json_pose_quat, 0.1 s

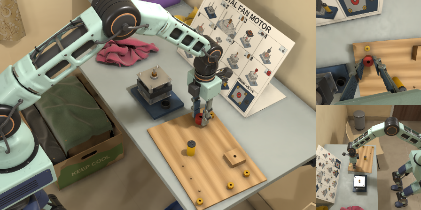R 617 -87 38, 1 0 -100, 1 -100 0, 34. Base. Camera -60 -761 1092, 41 55 -73, 80 -59 0
{"arm": {"position": [0.617, -0.087, 0.038], "rotation": [0.002, 1.000, 0.006, 0.003], "gripper": 0.034}, "base": [0.000, 0.000, 0.000]}

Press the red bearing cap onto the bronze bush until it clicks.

{"arm": {"gripper": 0.001}}
